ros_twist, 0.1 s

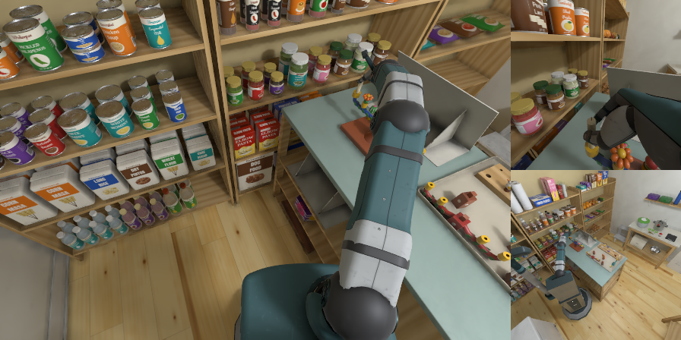R 862 -262 202, 57 31 -76, 49 -87 1, 4, tips 15 33 124, 16 59 125, 6 45 64. Base. Head 0 54. Camera 13 173 768, 58 0 -81, 0 -100 0

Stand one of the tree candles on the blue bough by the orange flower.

twist: {linear: {x: 0.000, y: 0.000, z: 0.000}, angular: {x: 0.00, y: 0.00, z: 0.00}}
gripper: {position: 0.000}
thumb: {thumb_x: 0.000, thumb_y: 0.000, thumb_z: 0.000}
index: {index_x: 0.000, index_y: 0.000, index_z: 0.000}
middle: {middle_x: 0.000, middle_y: 0.000, middle_z: 0.000}
cmd_vel: {linear: {x: 0.000, y: 0.000}, angular: {z: 0.00}}
head: {pan: 0.00, tilt: 0.00}
